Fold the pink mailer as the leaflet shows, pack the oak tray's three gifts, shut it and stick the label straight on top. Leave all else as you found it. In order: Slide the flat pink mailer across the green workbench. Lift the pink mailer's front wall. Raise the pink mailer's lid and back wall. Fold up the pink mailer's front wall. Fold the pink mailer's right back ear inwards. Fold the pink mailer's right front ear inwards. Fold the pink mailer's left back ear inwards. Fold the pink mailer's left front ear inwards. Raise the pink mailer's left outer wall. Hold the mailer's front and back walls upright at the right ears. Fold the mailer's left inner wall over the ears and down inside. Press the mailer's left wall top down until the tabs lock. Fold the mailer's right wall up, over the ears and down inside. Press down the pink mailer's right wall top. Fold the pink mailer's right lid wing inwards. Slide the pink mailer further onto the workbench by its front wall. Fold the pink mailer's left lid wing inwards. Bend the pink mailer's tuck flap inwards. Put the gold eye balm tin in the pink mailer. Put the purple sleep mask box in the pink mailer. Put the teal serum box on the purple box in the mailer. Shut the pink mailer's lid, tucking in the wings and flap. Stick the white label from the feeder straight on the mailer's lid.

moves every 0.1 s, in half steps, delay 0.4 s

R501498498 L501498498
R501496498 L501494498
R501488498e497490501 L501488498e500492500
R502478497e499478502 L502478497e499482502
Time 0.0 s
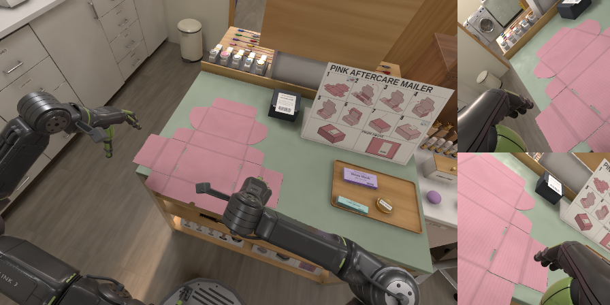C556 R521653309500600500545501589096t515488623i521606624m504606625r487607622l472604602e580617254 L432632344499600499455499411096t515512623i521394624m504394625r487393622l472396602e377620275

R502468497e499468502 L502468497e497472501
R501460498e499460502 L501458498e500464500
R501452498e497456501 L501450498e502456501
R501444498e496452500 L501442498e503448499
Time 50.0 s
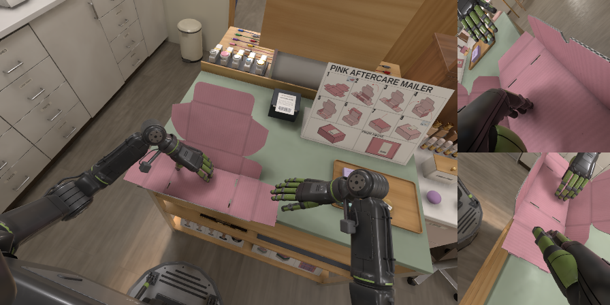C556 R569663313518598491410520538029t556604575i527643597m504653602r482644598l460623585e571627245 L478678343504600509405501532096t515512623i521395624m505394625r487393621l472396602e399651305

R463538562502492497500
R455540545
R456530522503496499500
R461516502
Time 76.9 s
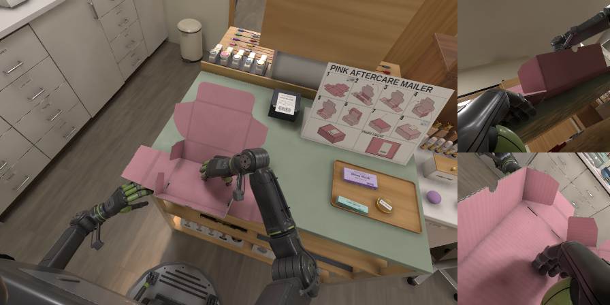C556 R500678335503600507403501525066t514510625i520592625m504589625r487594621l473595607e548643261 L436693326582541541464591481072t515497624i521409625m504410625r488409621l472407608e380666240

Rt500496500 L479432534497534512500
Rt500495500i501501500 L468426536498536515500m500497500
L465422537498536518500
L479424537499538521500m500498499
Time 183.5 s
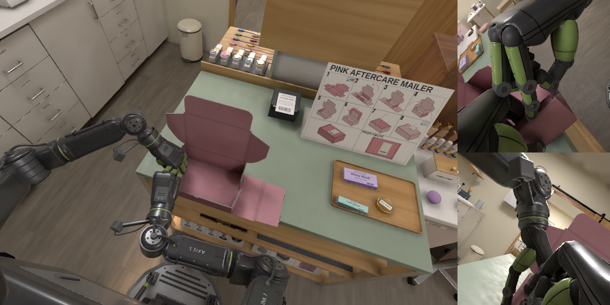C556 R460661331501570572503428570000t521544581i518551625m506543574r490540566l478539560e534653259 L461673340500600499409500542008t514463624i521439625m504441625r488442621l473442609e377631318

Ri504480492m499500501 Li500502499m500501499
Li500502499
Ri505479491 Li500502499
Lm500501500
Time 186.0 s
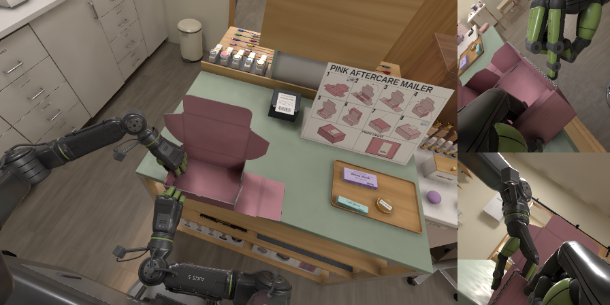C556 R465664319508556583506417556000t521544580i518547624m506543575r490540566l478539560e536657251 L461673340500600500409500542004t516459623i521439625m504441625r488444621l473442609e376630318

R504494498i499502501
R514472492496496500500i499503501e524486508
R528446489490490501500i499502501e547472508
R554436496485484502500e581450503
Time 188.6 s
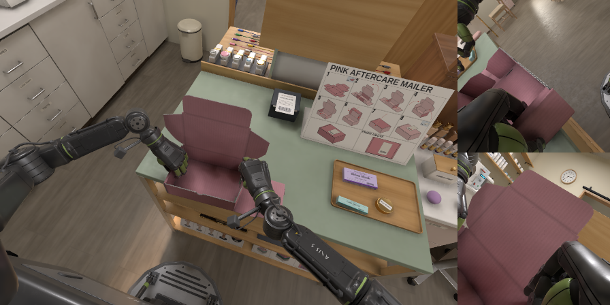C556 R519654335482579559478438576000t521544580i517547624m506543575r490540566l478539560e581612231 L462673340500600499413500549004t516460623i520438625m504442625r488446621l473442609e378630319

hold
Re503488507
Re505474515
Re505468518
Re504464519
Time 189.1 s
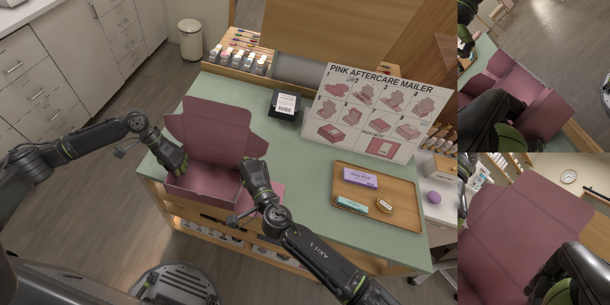C556 R518654335482579559478438576000t521544580i517547624m506543575r490540566l478539560e581612232 L461673340500600499413500549004t516460623i520438625m504442625r488446621l473442609e378630318

Re503462521 Lt498487495
R498498499e502462523
Re499466523
R497498498e498464525
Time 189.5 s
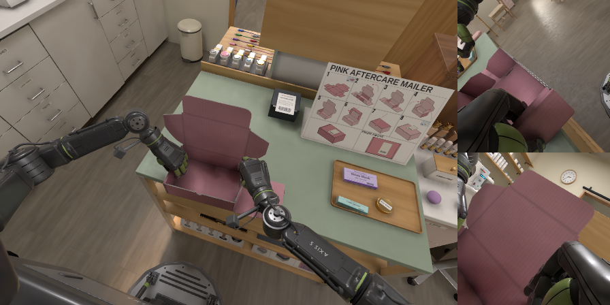C556 R519654335482579559478438575000t521544580i517547624m506543575r490540566l478539560e582606235 L461673340500600499413500549004t516460623i520439625m504442625r488446621l473442609e378630319

R497498498e496460528
Re495456530
Re491456532
Re489454533 Le502494501
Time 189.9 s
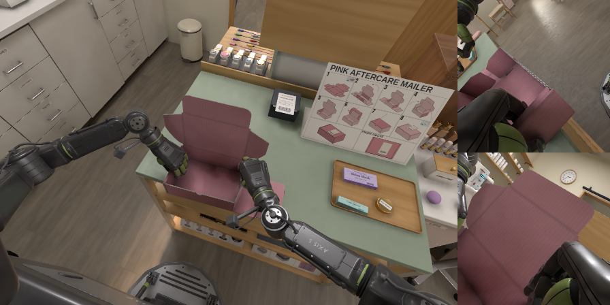C556 R519654335482579559478438575000t521544580i517547624m506543575r490540566l478539560e582598240 L461673340500600499413500549004t516460623i520439625m504442625r488446621l473442609e378630319

Re486460534
hold
hold
hold
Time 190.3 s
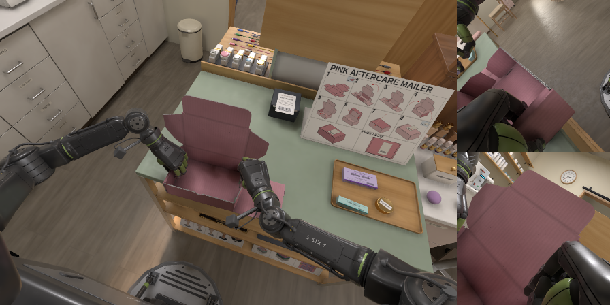C556 R518653335482578559478438575000t521544580i517547624m506543575r490540566l478539560e580589246 L461673340500600499413500549004t516460623i520439625m504442625r488446621l473442609e378630319

hold
hold
R508506510 Lt497488496i500508498m500504498r500501499
R516514520500502500500e503522499
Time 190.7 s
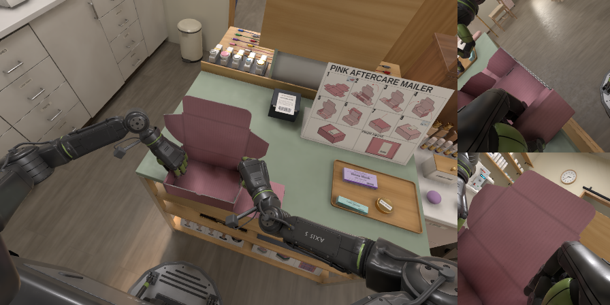C556 R518654335482579559478438575000t521544580i517547624m506543575r490540566l478539560e579586248 L461673340500600499413501549004t516460623i520439625m504442625r488446621l473442609e378630319

R514518518e503530499
R511518512500502500500e498528499
R505518503500502500500e500522500
R501514498e499524497
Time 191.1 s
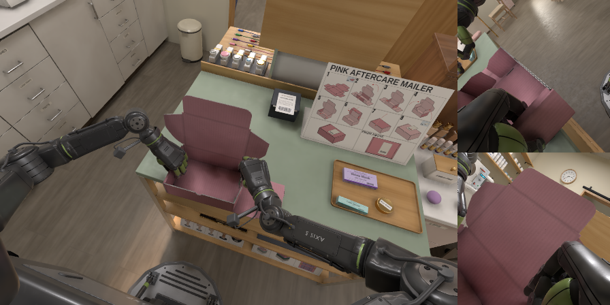C556 R520655337483579559478438576000t521544580i517547624m506543575r490540566l478539560e580588248 L461673340500600499413500549004t515460624i521439625m504442625r488446621l473442609e378630319

R499514494e502524494
R498510492e500518496
R496508488e503514492 L499500497
R497500486e502512489
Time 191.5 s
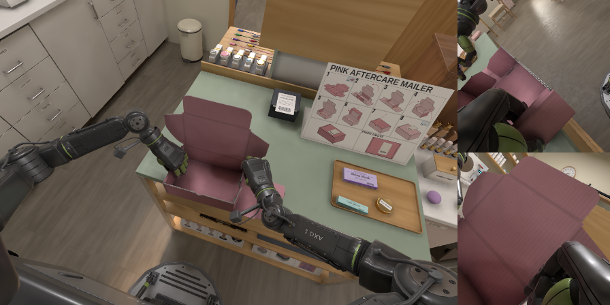C556 R522660339483579559479438576000t521544580i517547624m506543575r490540566l478539560e580594248 L461673340500600499413500549004t515460624i521439625m504442625r488446621l473442609e378630319

R495502485 L498500499
R495502485 L498502499
R495504485
R495504485 L498502499
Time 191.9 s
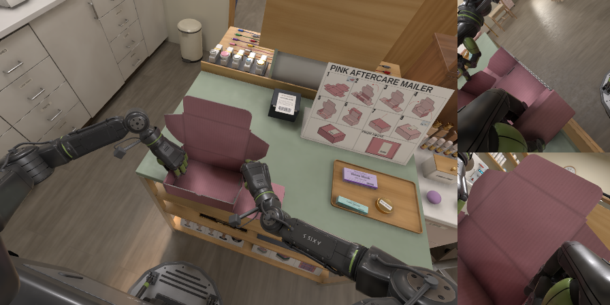C556 R521662337483579559479438576000t521544580i517547624m506543575r490540566l478539560e580597245 L461673340500600499413500549004t515460624i521439625m504442625r488446621l473442609e378630319

Re503508492
hold
hold
R498496499
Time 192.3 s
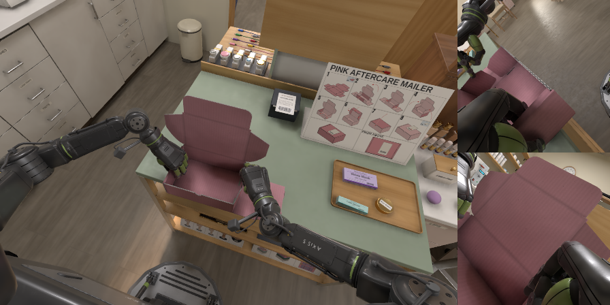C556 R521663334483579559479438576000t521544580i517547624m506543575r490540566l478539560e581598244 L461673340500600499413501549004t515460624i521439625m504442625r488446621l473442609e378630319

hold
hold
R499480502500502500500
R501464506500504500500
R507466511500504500500
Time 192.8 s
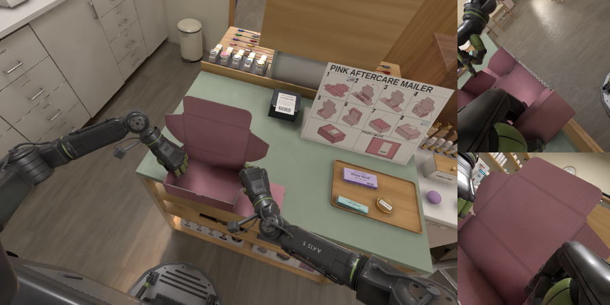C556 R521663334483579559479438576000t521544580i517547624m506543575r490540566l478539560e581599243 L461673340500600499413501549004t515460624i521439625m504442624r488446621l473442609e378630319

R511478512
R509488508500502500500
hold
hold
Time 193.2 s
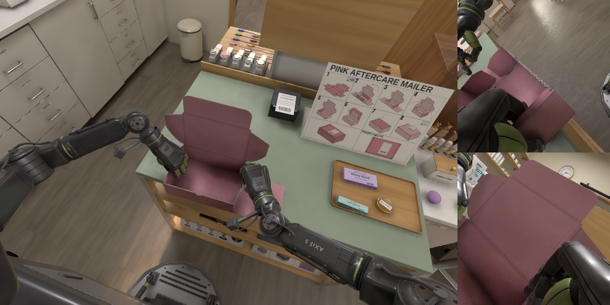C556 R521658335484579560481438576000t521544580i517547624m506543575r490540566l478539560e581596243 L461673340500600499413501549004t515460624i521439625m504442624r488446621l473442609e378630319

hold
R500502500
R502508504
R504512505
R501512503
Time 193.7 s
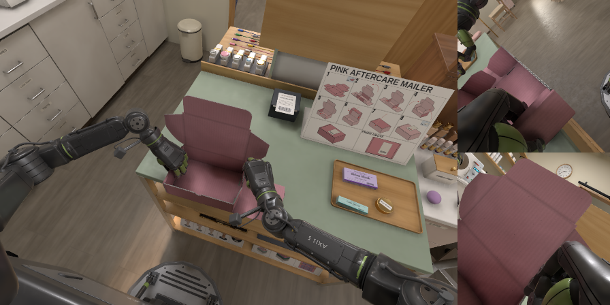C556 R523656336485579560481438577000t521544580i517547624m506543575r490540566l478539560e581595242 L461673340500600499413501549004t515460624i521439625m504442624r488446621l473442609e378630319

R500514500
R498514499
R498512496
R497508493
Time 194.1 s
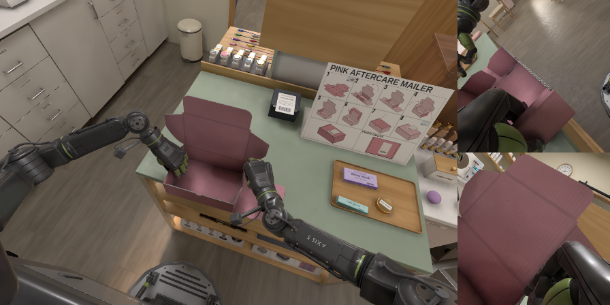C556 R523659337485579560481438577000t521544580i517547624m506543575r490540566l478539560e581597243 L461673340500600499413501549004t515460624i521439625m504442624r488446621l473442609e378630319

R497510489
R497510489e498502503
R497510489
R496510491 L498504499
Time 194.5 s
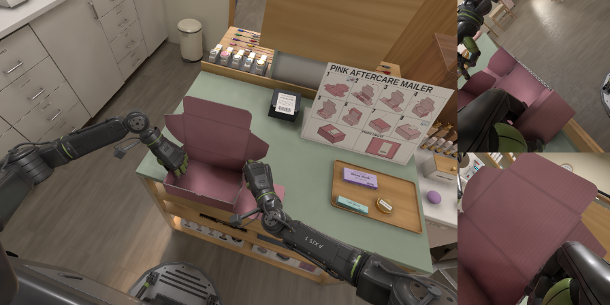C556 R523661337485579560481438576000t521544580i517548625m506543575r490540566l478539560e581599243 L461673340500600499413501549004t515460624i521439625m504442624r488446621l473442609e378630319

R496508491
hold
R499506497
hold
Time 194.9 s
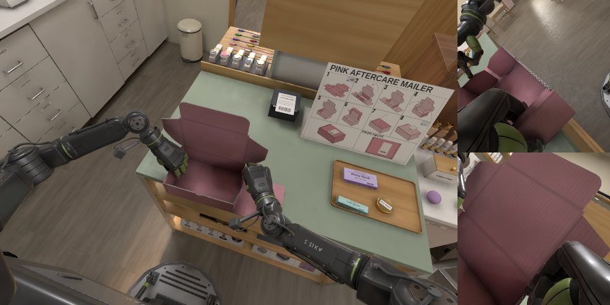C556 R523662335485578560481438576000t521544580i517548625m506543575r490540566l478539560e581599243 L461673340500600499413501549004t515460624i521439625m504442624r488446621l473442609e378630319

hold
R497506493
R496506488i500498499
R496506483
R496504483i500498499
R497502489i500498499
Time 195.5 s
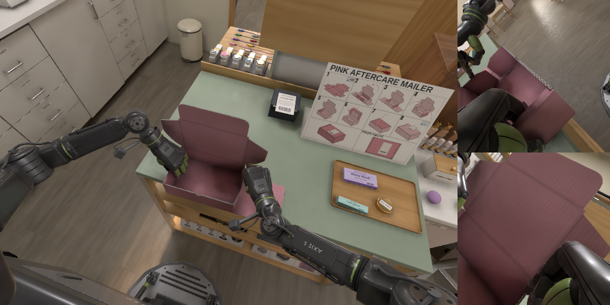C556 R523662335485578560481438576000t521544580i517549625m506543575r490540566l478539560e581599243 L461673340500600499413501549004t515460624i521439625m504442624r488446621l473442609e378630319

R498500496
R500496500i500499500 L498506499
R499494502
Ri500501500
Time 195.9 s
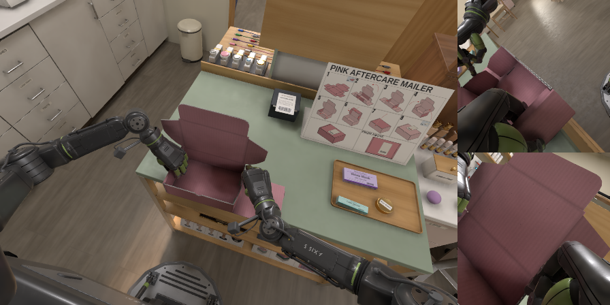C556 R522663332485579560481438576000t521544580i517547624m506543575r490540566l478539560e581599241 L461673340500600499413501549004t515460624i521439625m504442624r488446621l473442609e378630319

R500496500i500502500 Lt498487495i500508497m501503499
hold
Ri500502501
hold
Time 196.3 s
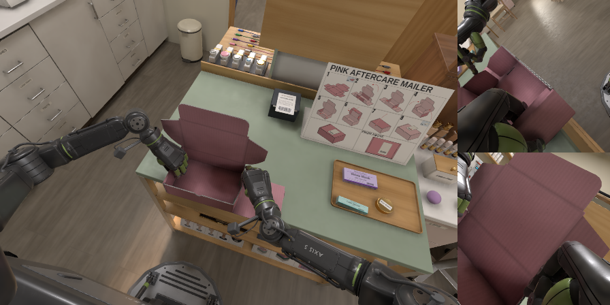C556 R522662333485579560481438577000t521544580i518546624m506543575r490540566l478539560e581599241 L461673340500600499413501549004t515460624i521439625m504442624r488446621l473442609e378630319

R498496499 Lt499479491i500512496m500505498
R498492499i499501500 Lt500477489i500513495m500506497r500502499
R494480494 Lt500476489i499514495
R488468490 Li499514495
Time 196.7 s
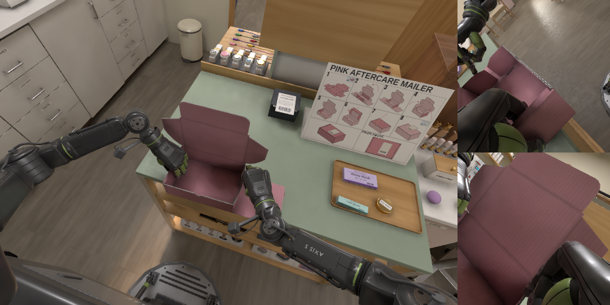C556 R522662333485579560481438577000t521544580i518546624m506543575r490540566l478539560e581599241 L461673340500600499413501549004t516460624i521439625m505442625r488446621l473442609e378630319

R470458484504502500500e501478506
R449456475506506502500e495488518
R421460467508508503500e488500542
R398468467509510501500
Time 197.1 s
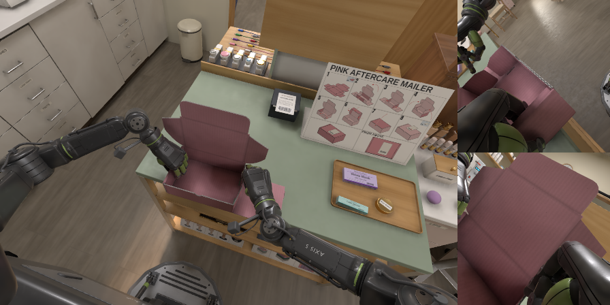C556 R522659332485579560481438577000t521544580i518546624m506543575r490540566l478539560e582597240 L461673340500600499413501549003t516459624i521439625m504442624r487446620l473442609e378630319

R384482474509512501500
R378494487509516501500e420568627
R376504498509516501500e395576630
R378508506509516501500e376580614
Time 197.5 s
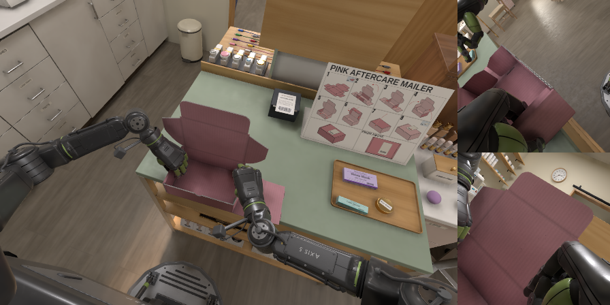C556 R509651327487576564486435574000t521544580i518546624m506543575r490540566l478539560e579597249 L461673340500600499413501549003t516459624i521439625m504442624r487446620l473442609e378630319

R392512510506514502500e379574582
R409514513504512500500e393558558
R427518518503510499500
R438520520502510501500e429554515 L499506497
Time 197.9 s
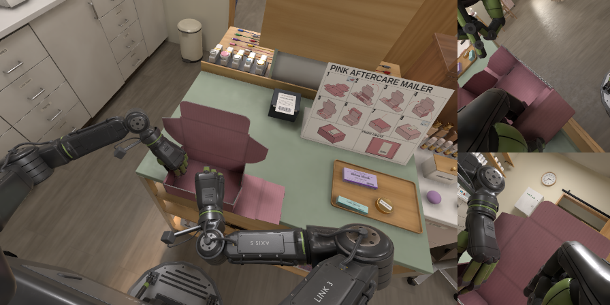C556 R483650325493572570494430571000t521544580i518546624m506543575r490540566l478539560e558613275 L461673340500600499413501550003t516459624i521439625m504442624r487446620l473442609e378630319

R460514515e455544500
R483504504500502500500e483522497
R500498500
hold
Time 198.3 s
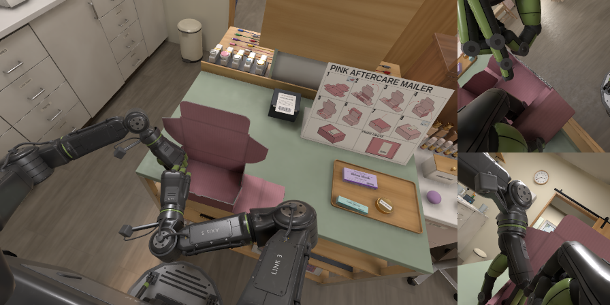C556 R465654329500570572500428570000t521544580i518546624m506543575r490540566l478539560e538625283 L461673340501600499413501550003t516459624i521439625m504442624r487446620l473442609e378630319

hold
hold
hold
R504498498
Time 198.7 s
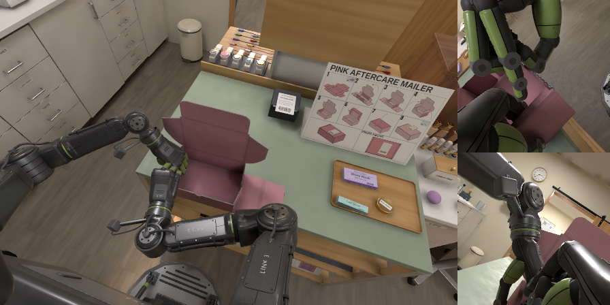C556 R461655330501570572501428570000t521544580i518546624m506543575r490540566l478539560e536628283 L461673340501600499413501550003t516459624i521439625m504442624r487446620l473442609e378630319

hold
R502498497
hold
hold
R501510498 Lt498479491i500513495m500506498
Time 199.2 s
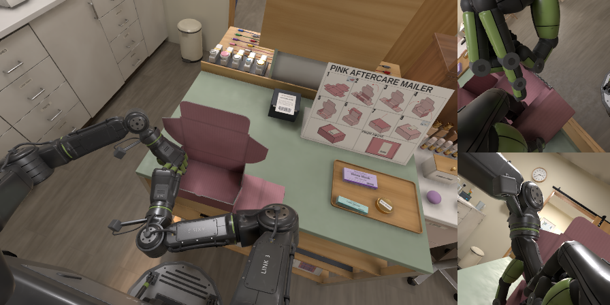C556 R461655330501570572501428570000t521544580i518546624m506543575r490540566l478539560e537627283 L461673340501600499413501549003t516459624i521439625m504442624r487446620l473442609e378630319

R501520498e500522486 Lt497483493i500511496m500505498r501501500
R500522500e502528482 Lt497486495i500510497m500504499
R502520501e501524484 Lt497488495i499509497m500503499
R502520501 Lt497489496i499508498
R503520499 Lt497490496i500507498
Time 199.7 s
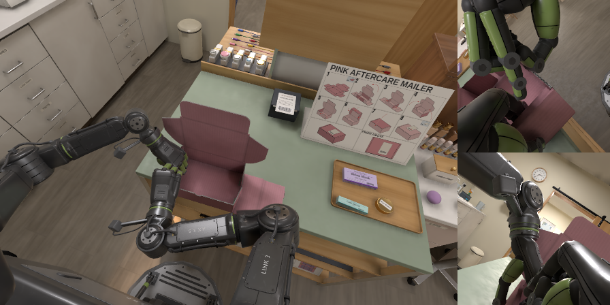C556 R461657330501570572501428570000t521544580i518546624m506543575r490540566l478539560e537629282 L461673340501600499413501549004t516459624i521439625m504442624r487446620l473442609e378630319

Ri500502501 Lt497491497i500507498m500502499r499500500
R503516502i500502501
Ri500501500 Li500506498
Ri500497499 Lt498491497r500501500l499499500
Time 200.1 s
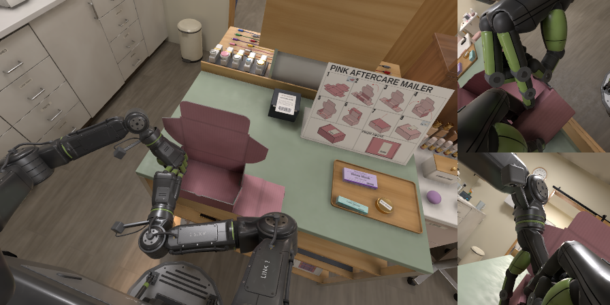C556 R461660330500569572502428569000t521544580i517547624m506543575r490540566l478539560e537633279 L461673340501600499413501549004t515460624i521439625m504442625r488446621l473442609e378630319

R506512502i500498499 Lt498492497
R506516502 Lt498494498i500505499
R506522502i500497499 Lt498495498m500502500
R506524502i501494498 Li500504499m500501500
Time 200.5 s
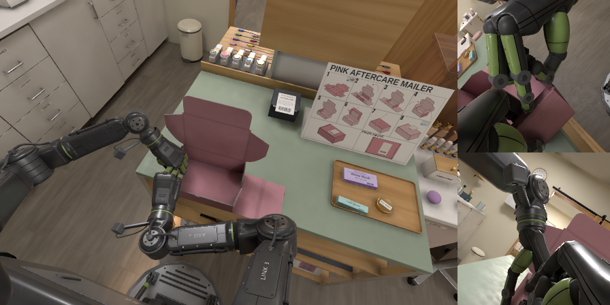C556 R461661330500569572501428569000t521544580i517552626m506543575r490540566l478539560e537633279 L461674340501600499413501549005t515460624i521438625m504442625r487445621l473442609e378630319

R507526504 Lt499496499
R507526504i501491498
Ri501490497 Li500503499
R508526505i502489497
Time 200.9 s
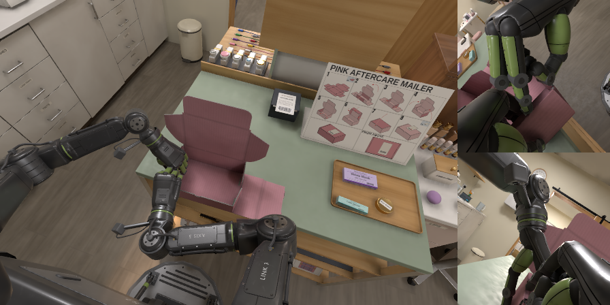C556 R460661330500568573502427568000t521545580i516555626m506543575r490540566l478539560e536634279 L461674340501600499413501549005t515460624i521438625m504442625r487445621l472441609e378630319

R508526505t500498501i502488496
hold
Ri502487496
Rt500498501i502485495
Ri502484495
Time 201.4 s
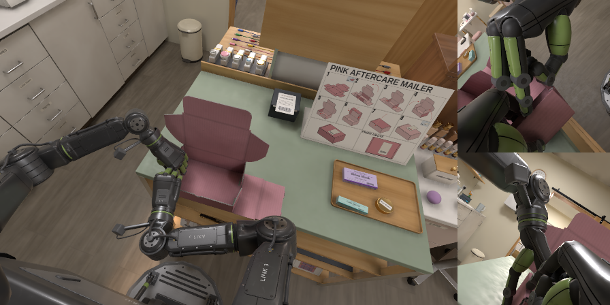C556 R460662330499568573502427568000t521545580i516556627m506543575r490540566l478539560e537634278 L461674340501600500413501549006t515461624i521438625m504442625r487446621l472441609e378631319

Rt500497501
L500502500496496502500
Rt500498501i503483494 L499502502493490503500
Ri503482493 L501502503491488504500
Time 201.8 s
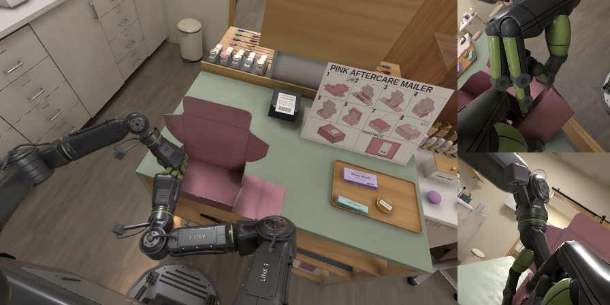C556 R460661330499568573502427568000t521545580i516555627m506543575r490540566l478539560e537634279 L461674340501600500413501550006t515461624i521438625m504442625r487446621l472441609e378631319

Ri503481493 L500500504491488504500
Ri504481492 L500500504491488504500t501496498
Ri502480492 L500500504491488504500
L501500503493492503500
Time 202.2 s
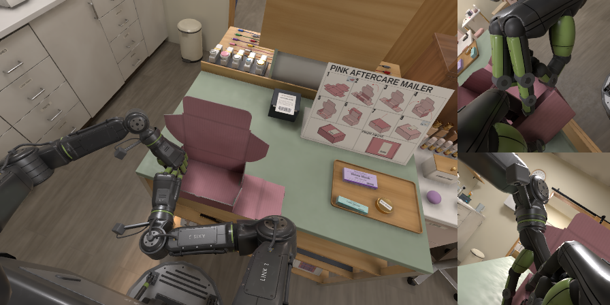C556 R460661331499568573502427568000t521544580i516553626m506543575r490540566l478539560e537634279 L461674340499600496411501545006t514461624i521438625m504441625r487445622l472441609e378631319

Ri504480492 L501500503
Ri504479491
hold
Rt500500501i504479491 Lt501494499r501504498
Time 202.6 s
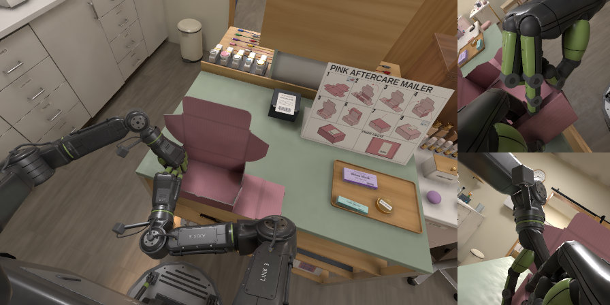C556 R460661331499568573502427568000t521543580i517552626m506543575r490540566l478539560e537634279 L461674340498599490408502538006t515461624i521439625m504441625r487444622l472441609e379631319

R508524498i504478490 Lt502489497i499505499m501504499
R508516498 Lt502485495i499507498m501505498r501505498
R511496493t501500500i504478490 Lr501504498
R518474486497500498500t500501499i504478490e518482502 Lt502485495i500507498
R541458476498498499500e545466496
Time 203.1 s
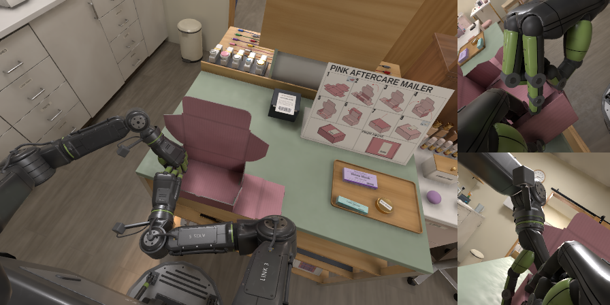C556 R460661331499568573502427568000t521543581i517551625m506543575r490540566l478539560e537634279 L461674340497599489407502538005t515461624i521439625m504441625r487444622l472441609e379631319

R563448471500494500500i502493496e573456482 Lm500505498
R594458472498490499500i499503501e606444456 Li499508497r500503499
R614470477494488498500i499506503e627428429
R626480492491486499500i499507503e631410405
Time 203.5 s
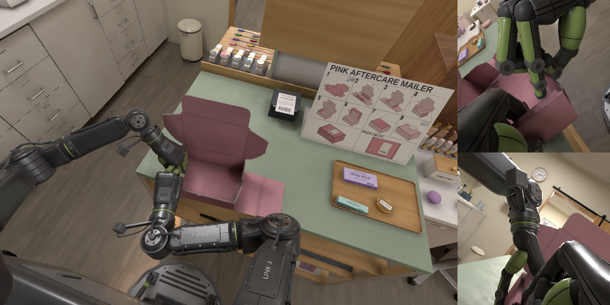C556 R465656329500569572501428569000t521542581i519537620m506543575r490540566l478539560e541630278 L461674341497599489407502538004t516460624i521439625m505441625r488444621l472441609e379630319

R628490507491484499500i499506503e619404386
R620500519489484498500i499505502e591416385
R611506527489484498500e561438396
R596514532491488499500e536460424
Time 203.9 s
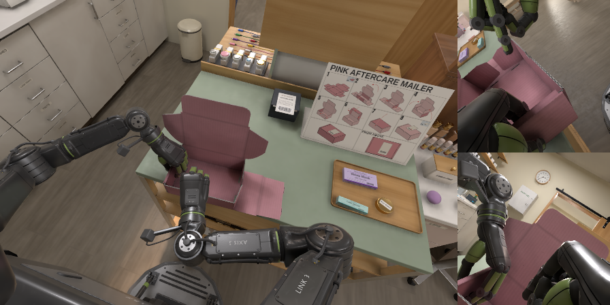C556 R487650325495572569494431572000t521544581i518542623m506543575r490540566l478539560e566615264 L461674341497599489407502538004t516460624i521440625m504442625r488444621l472441609e379630319

R582518535494490498500e520478449
R572524536496490500500e510490469
R565524536496492500500
R541514521
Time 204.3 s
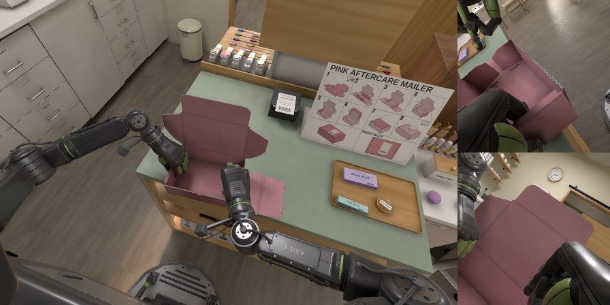C556 R511651330488577563486436576000t521544580i517548624m506543575r490540566l478539560e581601243 L461674341497599489407501538004t516460624i521440625m504442625r488444621l472441609e379631319

R513504506500498500500
hold
hold
hold
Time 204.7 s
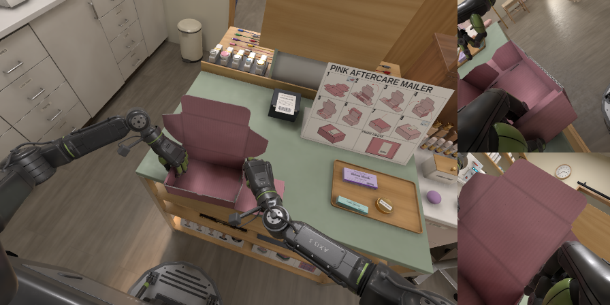C556 R524656337485579560482439577000t521544580i517548624m506543575r490540566l478539560e582600238 L462674341497599489407501538004t516460624i521440625m504442625r488444621l472441609e379630319

hold
R496498500 Lt501485494i500507498
R494496498
hold
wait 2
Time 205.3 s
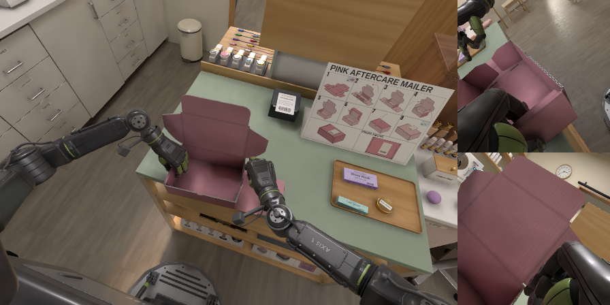C556 R524656337485579560481438576000t521544580i517548624m506543575r490540566l478539560e582601238 L462674341497599489407501538004t516460624i521440625m504442625r488444621l472441609e379630319

R498502506
R498506515
R497510517
R497510512
R496512507
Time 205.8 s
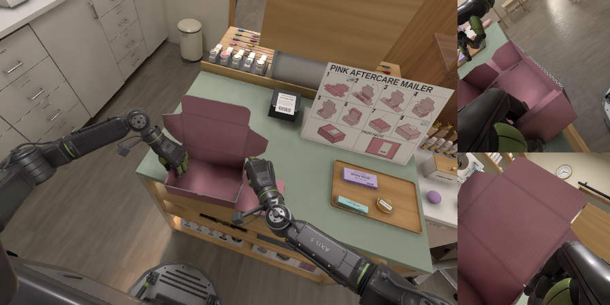C556 R524656337485579560481438576000t521544580i517548624m506543575r490540566l478539560e582601239 L462674341497599489407501538004t516460624i521439625m504442625r488444621l472441609e379630319

R498514503
R498514499
R499512494
R497508493
